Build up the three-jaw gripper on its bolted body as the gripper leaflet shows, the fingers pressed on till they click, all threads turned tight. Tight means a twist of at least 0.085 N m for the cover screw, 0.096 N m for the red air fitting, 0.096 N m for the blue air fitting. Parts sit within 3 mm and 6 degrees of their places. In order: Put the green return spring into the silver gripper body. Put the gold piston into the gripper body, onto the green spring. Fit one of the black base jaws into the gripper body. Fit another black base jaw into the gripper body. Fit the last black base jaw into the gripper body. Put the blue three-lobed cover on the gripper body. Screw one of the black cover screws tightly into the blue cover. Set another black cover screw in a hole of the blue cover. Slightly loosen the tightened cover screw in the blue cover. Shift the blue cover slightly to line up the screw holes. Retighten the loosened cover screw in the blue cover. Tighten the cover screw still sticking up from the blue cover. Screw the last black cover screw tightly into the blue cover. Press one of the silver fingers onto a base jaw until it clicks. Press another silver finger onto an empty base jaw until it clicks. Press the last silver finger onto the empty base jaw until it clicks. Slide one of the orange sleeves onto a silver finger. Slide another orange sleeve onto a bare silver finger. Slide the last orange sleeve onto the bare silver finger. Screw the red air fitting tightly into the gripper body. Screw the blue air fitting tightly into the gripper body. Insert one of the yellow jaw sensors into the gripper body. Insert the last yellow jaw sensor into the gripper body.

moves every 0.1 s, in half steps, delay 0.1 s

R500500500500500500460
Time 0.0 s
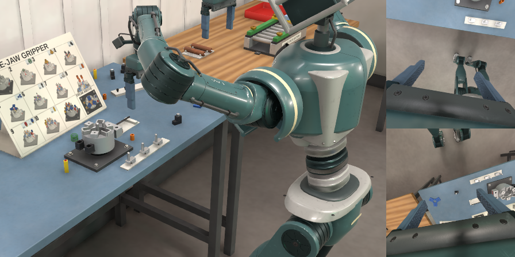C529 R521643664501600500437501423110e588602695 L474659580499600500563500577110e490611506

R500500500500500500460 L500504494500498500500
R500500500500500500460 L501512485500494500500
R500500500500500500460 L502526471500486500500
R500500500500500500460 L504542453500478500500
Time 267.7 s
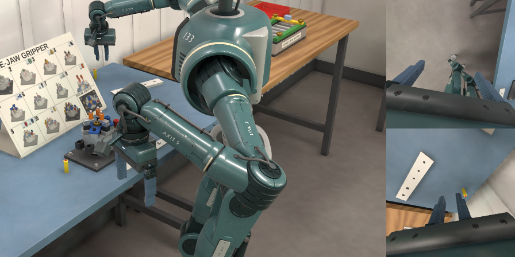C529 R412704761495594534401500485023e488636739 L472677504501600500442500581110e536654480

R461536565511468504500
R476540534505482504500
R488534511503492503500
R493522502
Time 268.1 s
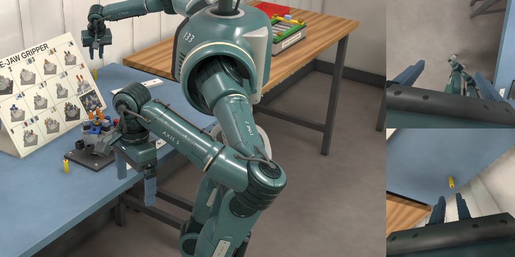C529 R405712774486592538406500466023e483639737 L472677504501600500442500581110e536654480

hold
R499502497
hold
hold
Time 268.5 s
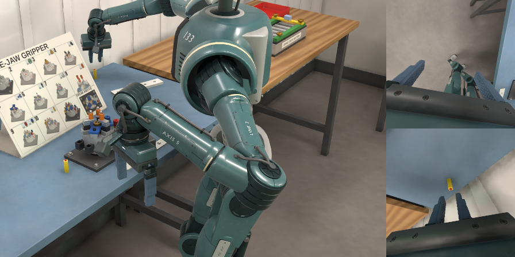C529 R405714773485591538406500465023e483640736 L472677504501600500442500581110e536654480

R499508502500498500500
R499516504
R496530505500496500500
R495542509500494500500
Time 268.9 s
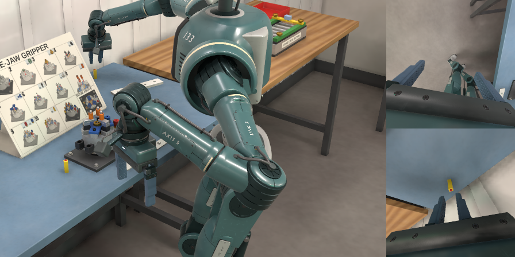C529 R404716774485591538407499464023e482641736 L472677504501600500442500581110e536654480

R494548511
R494544513500498500500
R494532511
R497520508
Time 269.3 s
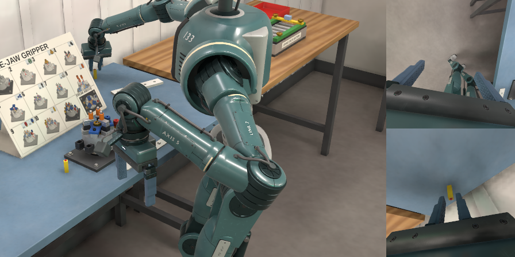C529 R403725776484591538408500462023e478645733 L472677504501600500442500581110e536654480

hold
hold
R500500500
hold
R500500500500500500484
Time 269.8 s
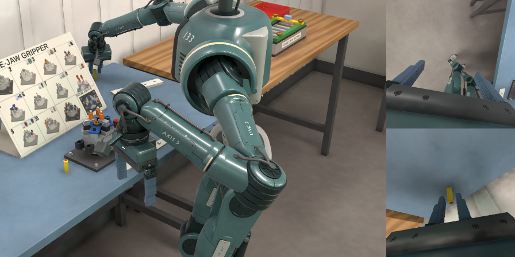C529 R403728777484591538408500462023e477647732 L472677504501600500442500581110e536654480

hold
hold
hold
hold
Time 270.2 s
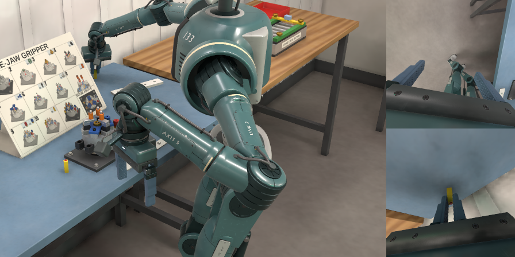C529 R403728777484591538408500461011e477647732 L472677504501600500442500581110e536654480

hold
R500490500
R500476500500500500505e506478506
R500452500
R500428500
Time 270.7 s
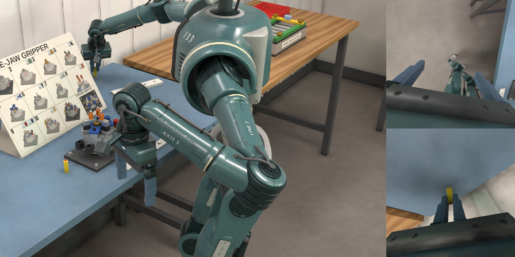C529 R403724777484591538408500461011e477645733 L472677504501600500442500581110e536654480

R500404500
R503390499
R508382490499502497500
R517386476499504497500
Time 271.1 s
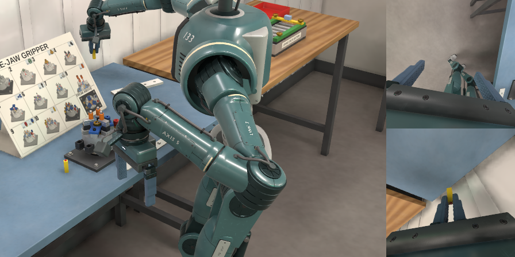C529 R404699776484591538408500462011e485635738 L472677504501600500442500581110e536654480

R535414447500512500500
R552446416500518500500
R553476396500522500500
R542494383498524499500
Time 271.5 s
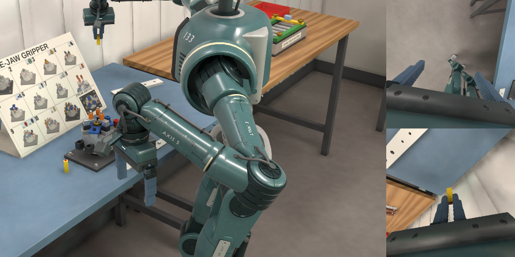C529 R412685763487591539404499470011e493632741 L472677504501600500442500581110e536654480

R527502378499524497500
R515504372499524497500
R503504370498524499500e448490480
R498504370498522499500
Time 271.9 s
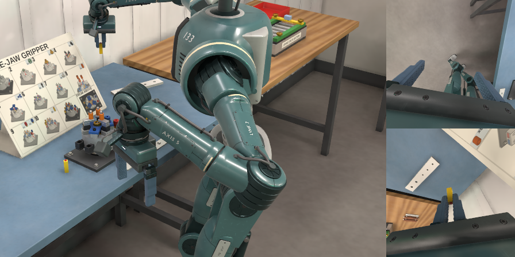C529 R417685733495591541401499490011e490631740 L472677504501600500442500581110e536654480

R496502370499522497500
R498504370499522497500
R496502370498522499500
R498500372500522500500
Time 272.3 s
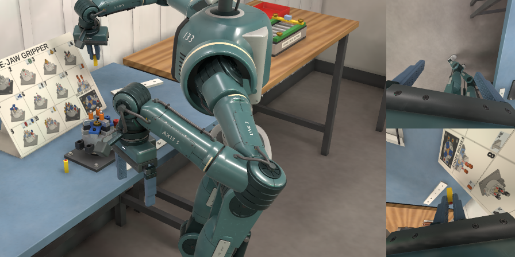C529 R417685709502591541400500504011e478630734 L472677504501600500442500581110e536654480

R498500370500522500500e422482437
R498502372498522499500e424456425
R496500372498524499500e430450416
R496500372498524499500e433466407
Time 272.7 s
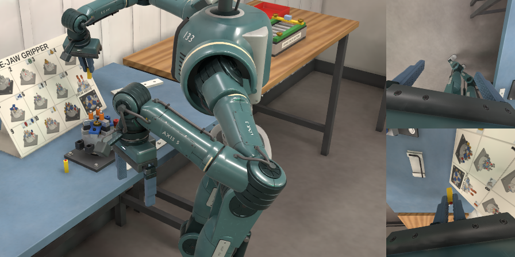C529 R416685681509591540402500521011e460626720 L472677504501600500442500581110e536654480

R497500374500522500500e442472404
R498500372499522502500e448486399
R498500372499522502500e457496398
R498500372498522499500e464508396
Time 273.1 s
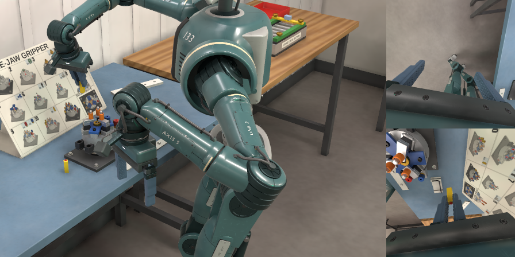C529 R416685653515591538407500538011e447620698 L472677504501600500442500581110e536654480

R497504374498522499500
R498514379500522500500
R497542398499518502500
R498570425499512502500
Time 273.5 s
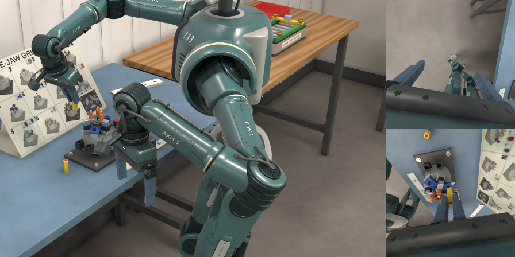C529 R415689623522591535416500554011e439625669 L472677504501600500442500581110e536654480

R498582463
R499580491
R499558502
R499534502
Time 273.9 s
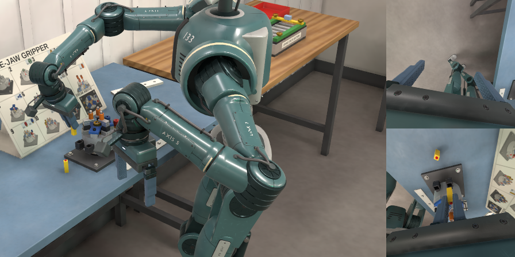C529 R416704619523591534417500556011e439633663 L472677504501600500442500581110e536654480

R500516500
hold
R499500502500502500500
hold
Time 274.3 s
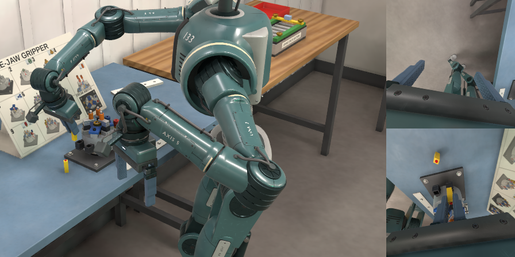C529 R415707618523591534417500556011e439636663 L472677504501600500442500581110e536654480

hold
R501502504
R502506507503500499500
R504506508
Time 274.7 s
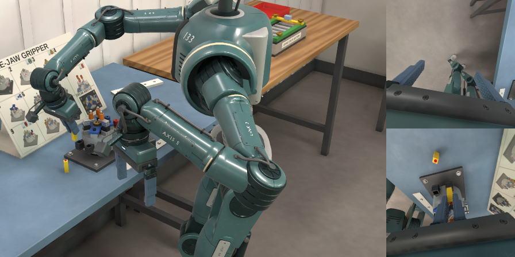C529 R415707619523591534418500557011e439636663 L472677504501600500442500581110e536654480

R504506506502500501500
R504506506
R506508506
R506508506
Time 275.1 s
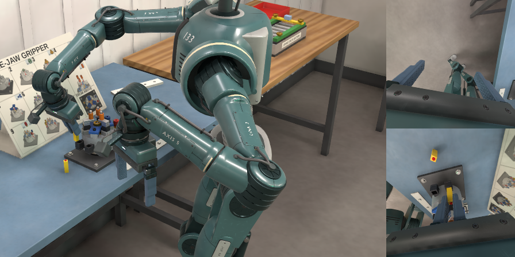C529 R416709621523591535418499557011e439636664 L472677504501600500442500581110e536654480

R504506506
R505506504
R505506504
R504506506
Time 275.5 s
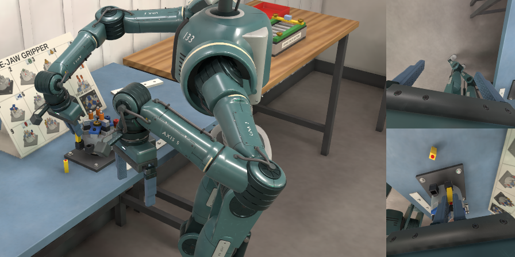C529 R418710622523591535418499557011e439637666 L472677504501600500442500581110e536654480

R504508506
R502508501
R499512497
R500500500
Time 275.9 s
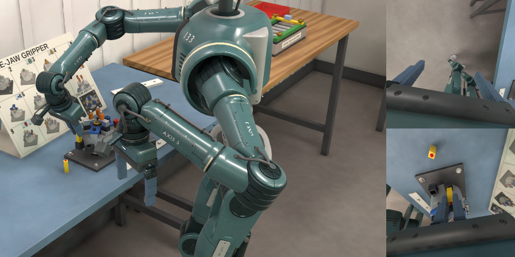C529 R418711622523590536418499557011e439637666 L472677504500600500442500581110e536654480

R498500499
hold
R501500498
hold
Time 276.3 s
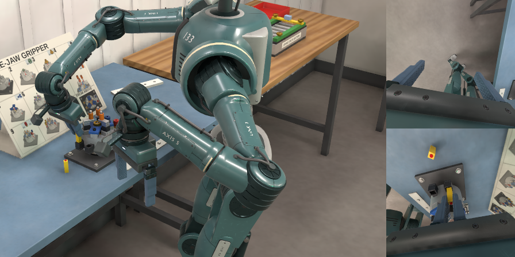C529 R418711622523591535418499557011e439637666 L472677504501600500442500581110e536654480

hold
hold
R499502497
R499502496500498500500
hold
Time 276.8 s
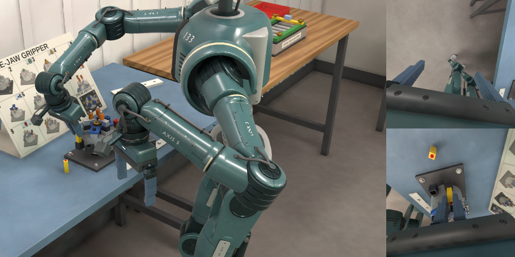C529 R418711622523591535418499557011e439637666 L472677504501600500442500581110e536654480

R500502494
R500502494498500499500
hold
R501502496
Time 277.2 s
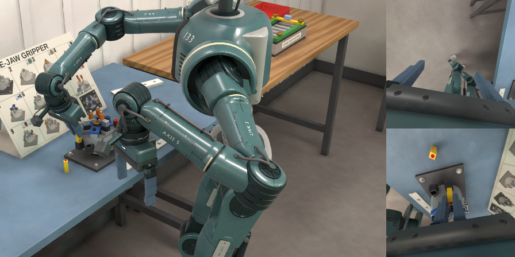C529 R418711622523590536417499556011e439637665 L472677504501600500442500581110e536654480

R501504498
R499508497
R498510499
R498512499
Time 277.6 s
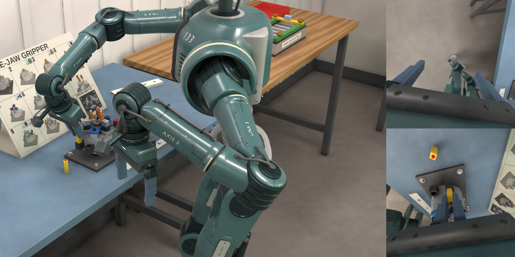C529 R418712622523590536417499556011e439638665 L472677504501600500442500581110e536654480

R498512499
R499512497
R499512497
R498512499
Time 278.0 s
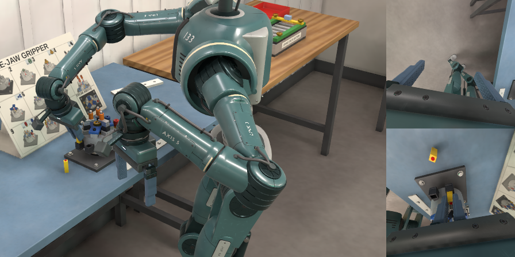C529 R418715622523590536417499556011e439639665 L472677504501600500442500581110e536654480

R498512499
hold
hold
R498500499500500500500
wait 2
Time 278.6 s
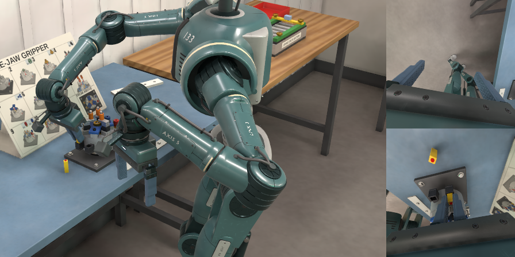C529 R418715622524590536417500556011e439640665 L472677504501600500442500581110e536654480

hold
hold
R500500500500500500500
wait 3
R500500500500500500510
R500500500500500500506
hold
hold
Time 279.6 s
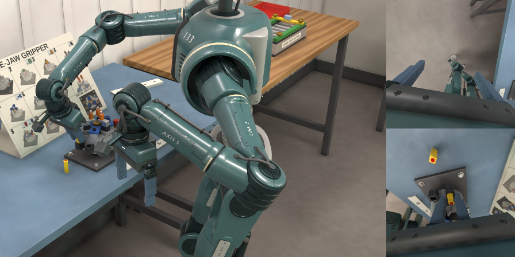C529 R418715622524590536417500556019e439640665 L472677504501600500442500581110e536654480

R498498499
R496494494
R494486487497506503500
R490472475488522511500
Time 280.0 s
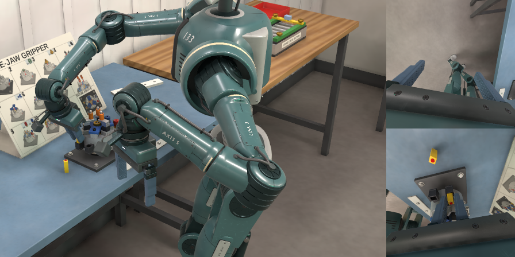C529 R418715621524590536417500556017e439640664 L472677504501600500442500581110e536654480

R485468463479540518500
R480478455474556527500
R477492452472564533500
R476508454476564534500
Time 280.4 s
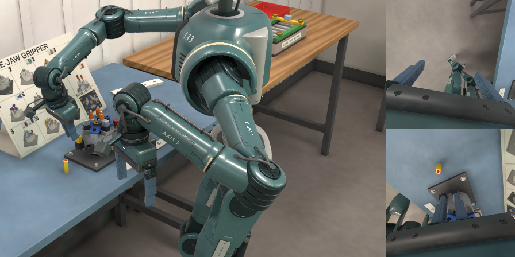C529 R414709613516598513441499580017e439636671 L472677504501600500442500581110e536654480

R478518461483554532500
R486522478492530518500
R496518494496510505500
R500510500
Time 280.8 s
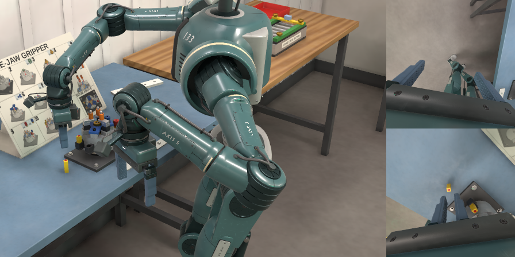C529 R410712606500600500468500595017e439637673 L472677504501600500442500581110e536654480

hold
hold
R501512498502498501507
R499526496
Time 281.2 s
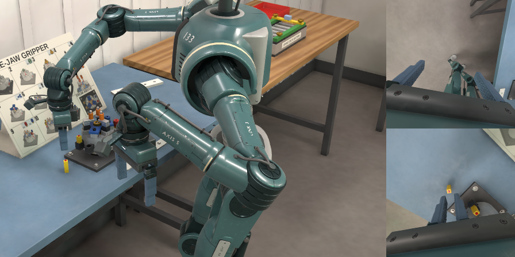C529 R410714606500600500469501595017e439637673 L472677504501600500442500581110e536654480

R500548494500498500500
R500562494500496500500
R502554494
R501534498
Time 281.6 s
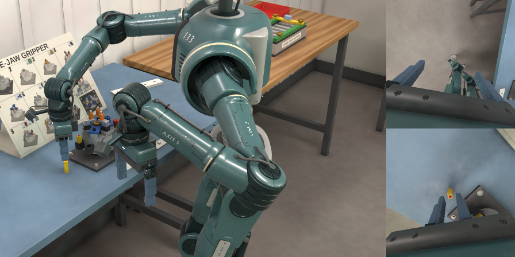C529 R410723605500600500467500594024e440643670 L472677504501600500442500581110e536654480

R500516500
hold
hold
hold
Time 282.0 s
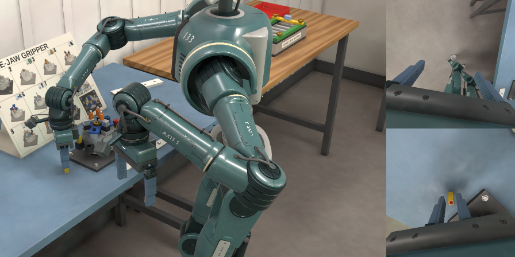C529 R410728604500600500467500594024e440646669 L472677504501600500442500581110e536654480

R500500500500500500484
hold
hold
hold
hold
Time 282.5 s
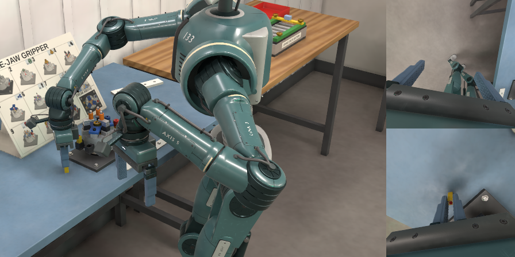C529 R410728604500600500467500594011e440646669 L472677504501600500442500581110e536654480

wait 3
R500488500
R502474501500498500500
R505450504500492500500
R512428508500484500500
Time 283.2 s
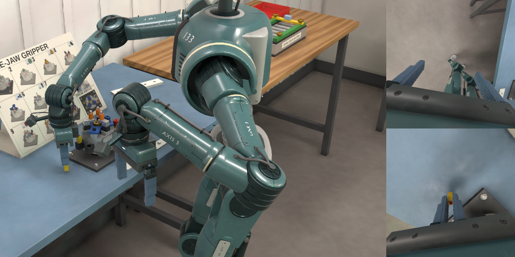C529 R410725604500600500466500594011e440644669 L472677504501600500442500581110e536654480

R526412517500468500500
R540412526503452499500
R551442535503434499500
R556480539503426499500
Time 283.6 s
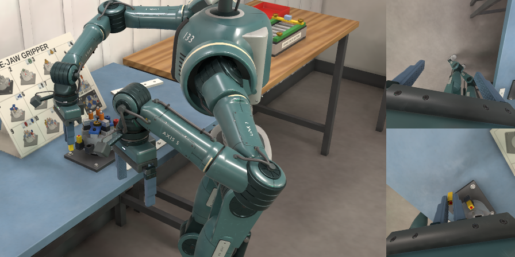C529 R416708608499600500445499584011e440633677 L472677504501600500442500581110e536654480

R543508530503446499500
R520518515501474498500
R507514505
hold
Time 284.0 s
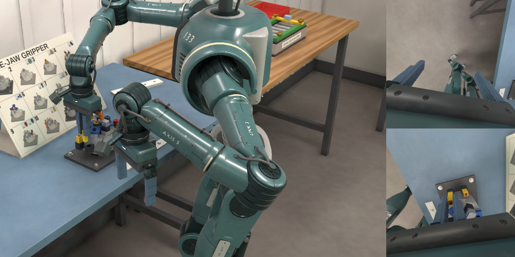C529 R424707614500600501417499556011e441632685 L472677504501600500442500581110e536654480

hold
hold
R500504500
R501508503503500499500
R503510503
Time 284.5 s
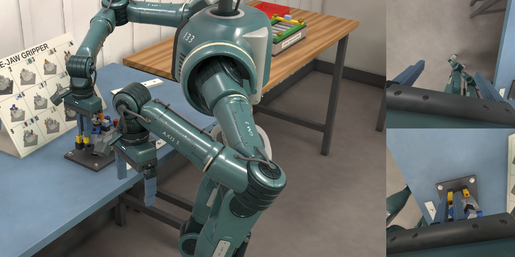C529 R425708614500600501417499556011e441633685 L472677504501600500442500581110e536654480

R503510503e499500502
R505510504e501498503
R504510506e501500504
R503510503
